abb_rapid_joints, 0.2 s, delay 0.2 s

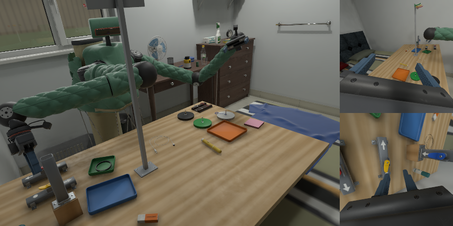R joints 99 16 89 115 -65 -94 -25, 396 -879 116, 49 -23 -84, 82 -20 54, 36. L joints 63 23 -25 86 112 -69 118, 892 66 369, 6 -100 -7, -92 -2 -39, 110. Torso joints 505. Base. Camera 1073 -1185 555, -40 81 -42, 91 41 -8
T_ROB_R: MoveAbsJ [99.3,15.7,89.3,114.5,-65.3,-94.0,-24.6], vmax, fine, tool0;
T_ROB_R: g_MoveTo 36.3;
T_ROB_L: MoveAbsJ [63.3,23.4,-25.3,86.2,111.6,-69.5,117.5], vmax, fine, tool0;
T_ROB_L: g_MoveTo 110.0;
Set_torso [504.8];
Set_base [0.0,0.0,0.0];

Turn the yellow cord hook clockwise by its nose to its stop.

T_ROB_R: MoveAbsJ [97.7,15.1,90.0,111.7,-75.4,-88.2,5.4], vmax, fine, tool0;
Set_base [0.0,-0.1,0.0];
